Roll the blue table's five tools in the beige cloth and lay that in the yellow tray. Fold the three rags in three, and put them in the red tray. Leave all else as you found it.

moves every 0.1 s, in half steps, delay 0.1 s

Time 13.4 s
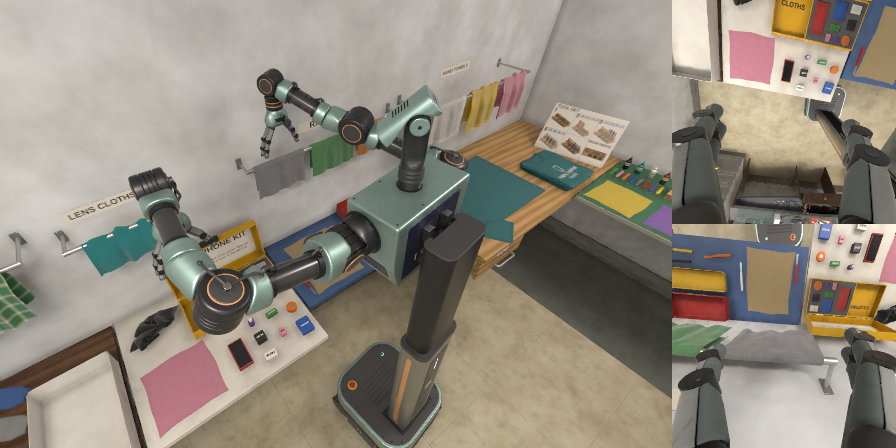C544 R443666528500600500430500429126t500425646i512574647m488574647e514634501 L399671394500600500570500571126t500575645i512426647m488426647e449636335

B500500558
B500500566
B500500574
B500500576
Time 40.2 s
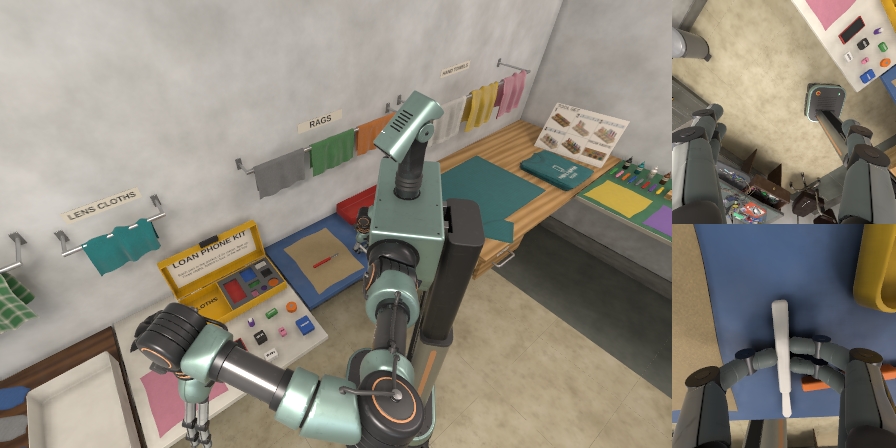C544 R528825541501600500581499559010t500486629i512512630m488512630e587717524 L442671309500600500518500598126t500575645i512426647m488426647e515635290

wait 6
R502494500
R502488500
R500484502
R500482500
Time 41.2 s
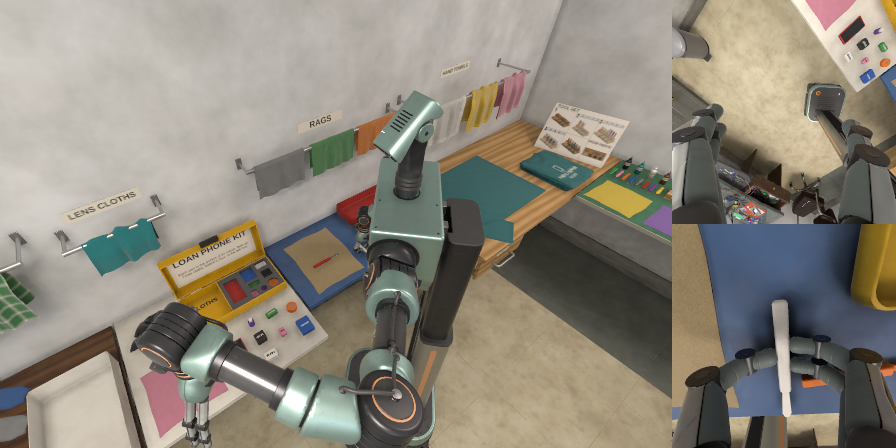C544 R528823541501600501581499559010t500486629i512512630m488512630e588716525 L442671310500600500518500598126t500575645i512426647m488426647e515635290

R495478497498496500500
R490474494498492500500
R481468490500484500500
R472466486500478500500
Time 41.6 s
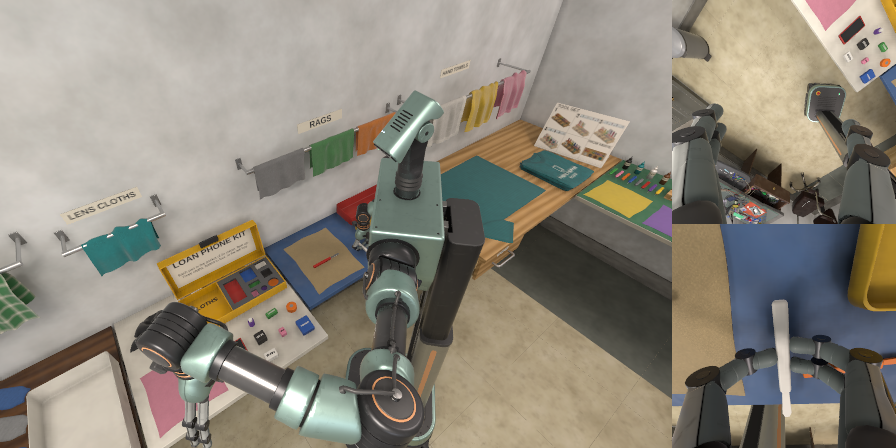C544 R525817539501600500576499566010t500486629i512512630m488512630e588713528 L442671309500600500518500598126t500575645i512426647m488426647e515635290

R465472484500472500500
R460482481500466500500
R458488479500464500500
R460490481500462500500
